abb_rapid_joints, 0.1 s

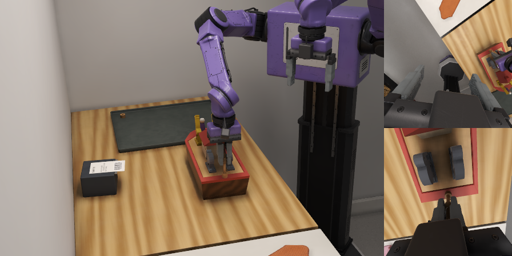R joints 108 7 43 66 -30 -74 -162, 593 -85 959, -2 -2 -100, -68 73 0, 13. L joints 146 0 13 64 23 -100 42, 586 176 1245, 0 0 -100, 0 -100 0, 94. Torso joints 828. Base. Camera 1896 671 1739, -76 -51 -41, -54 84 -4
T_ROB_R: MoveAbsJ [107.9,6.8,43.3,65.6,-30.3,-74.0,-161.8], vmax, fine, tool0;
T_ROB_R: g_MoveTo 12.7;
T_ROB_L: MoveAbsJ [146.0,0.1,13.0,64.0,23.2,-99.5,42.3], vmax, fine, tool0;
T_ROB_L: g_MoveTo 94.0;
Set_torso [827.8];
Set_base [0.0,0.0,0.0];

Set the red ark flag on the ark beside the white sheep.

T_ROB_R: MoveAbsJ [106.8,6.3,43.0,64.8,-30.8,-73.2,-162.0], vmax, fine, tool0;
T_ROB_R: g_MoveTo 0.0;
Set_base [-0.1,0.0,0.0];
